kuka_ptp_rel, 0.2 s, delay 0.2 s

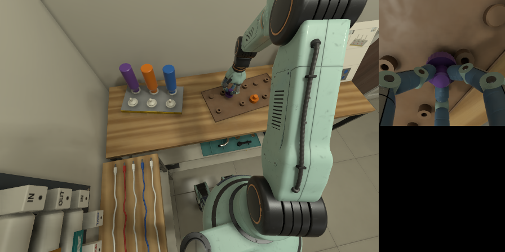R joints 16 38 97 4 38 -24, 488 -147 860, -1 0 -100, 100 8 -1, 16, tips 0 -17 146, 13 8 146, -13 8 146. Torso joints 278. Base. Head -14 64. Camera 33 194 1507, 42 -11 -90, -25 -97 0

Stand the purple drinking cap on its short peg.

PTP_REL {A1 -5.15, A2 -2.84, A3 3.53, A4 -1.13, A5 -1.04, A6 6.53}
GRIP(0.7)
